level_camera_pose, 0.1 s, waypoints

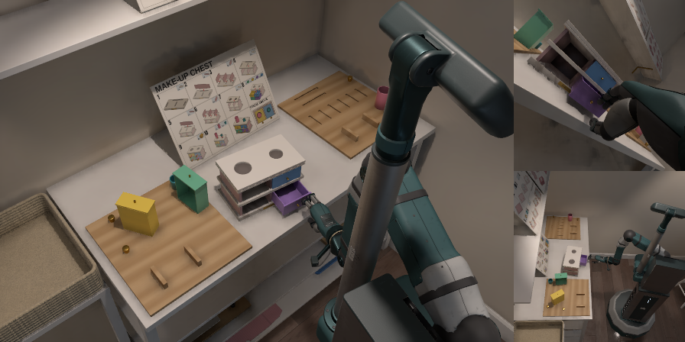R 161 1171 919, -21 78 59, -27 -63 73, 39, tips 17 39 120, 21 92 126, 4 92 125. Base. Camera 1980, 0 73 69, 100 0 0
R540793480479578559473437573039t500500500i500500500m500500500 B500500500

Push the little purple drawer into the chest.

R538792484479578559474437573039i501500499
